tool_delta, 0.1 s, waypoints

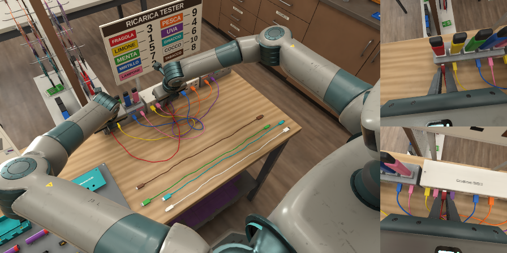R -101 825 744, -21 93 31, 81 -1 58, 15. L -313 825 596, -22 92 31, 81 0 58, 11. Base. Camera 876, 1 80 60, 100 -1 0

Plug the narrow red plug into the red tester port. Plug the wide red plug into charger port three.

R511500504500501501485 L510500504500501499489 B500500500
